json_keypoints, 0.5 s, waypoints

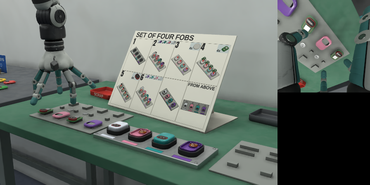R 470 -92 874, 4 -1 -100, 36 93 1, 123, tips 0 -71 147, 113 -37 129, 40 55 147, -41 56 147, -113 -37 129. Base. Camera -388 -700 1138, 90 35 -24, 36 -93 -1
{"arm": {"points": [465.6, -91.1, 993.8, 444.5, -158.9, 873.4, 495.8, -25.3, 874.3], "thumb": [0.0, -71.4, 147.2], "index": [113.3, -36.8, 128.8], "middle": [40.3, 55.3, 146.8], "ring": [-40.5, 55.7, 147.0], "little": [-112.5, -36.7, 129.2]}, "base": [0.0, 0.0, 0.000]}

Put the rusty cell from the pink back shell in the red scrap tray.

{"arm": {"points": [438.7, -166.9, 993.2, 427.3, -218.4, 872.9, 471.3, -121.2, 874.5], "thumb": [0.0, -57.0, 147.2], "index": [113.2, -36.9, 128.9], "middle": [26.9, 37.6, 146.8], "ring": [-27.7, 38.6, 147.0], "little": [-112.6, -36.8, 129.7]}, "base": [-0.2, 0.0, 0.000]}
